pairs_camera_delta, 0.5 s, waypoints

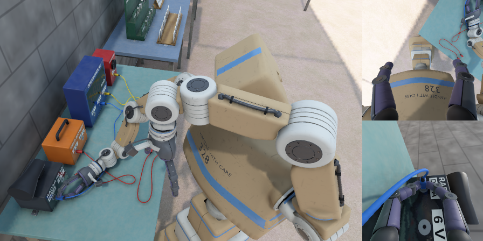R -468 297 1042, -62 57 -54, -9 -73 -67, 6, tips 0 -10 145, 0 12 146. L -53 129 692, -8 70 71, -53 -63 57, 126, tips 0 75 146, 0 -74 147. Base. Camera 1037, 8 -70 -71

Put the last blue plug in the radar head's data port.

R: position x=-8 y=-2 z=+0 rotation rx=+0.1 ry=+0.2 rz=+0.1 grip=-6 thumb thumb_x=+0 thumb_y=+32 thumb_z=-21 index index_x=+0 index_y=-51 index_z=-45 | L: position x=+0 y=+0 z=+0
